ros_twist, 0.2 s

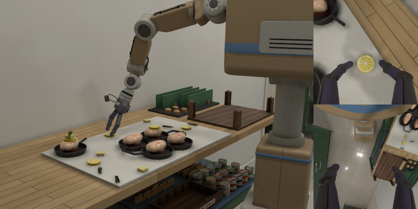R 283 29 536, 0 0 -100, 0 100 0, 126, tips 0 -74 146, 0 74 147. L -20 737 37, -32 32 -89, 71 71 0, 63, tips 0 41 146, 0 -39 146. Base. Camera -1359 -126 544, 88 42 -24, 43 -90 0

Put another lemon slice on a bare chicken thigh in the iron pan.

right_twist: {linear: {x: 0.000, y: 0.000, z: 0.000}, angular: {x: 0.00, y: 0.00, z: 0.00}}
right_gripper: {position: 0.126}
right_thumb: {thumb_x: 0.000, thumb_y: 0.000, thumb_z: 0.000}
right_index: {index_x: 0.000, index_y: 0.000, index_z: 0.000}
left_twist: {linear: {x: -0.002, y: 0.003, z: -0.013}, angular: {x: 0.00, y: 0.00, z: 0.00}}
left_gripper: {position: 0.062}
left_thumb: {thumb_x: 0.000, thumb_y: -0.018, thumb_z: 0.000}
left_index: {index_x: 0.000, index_y: 0.018, index_z: 0.000}
cmd_vel: {linear: {x: 0.000, y: 0.000}, angular: {z: 0.00}}
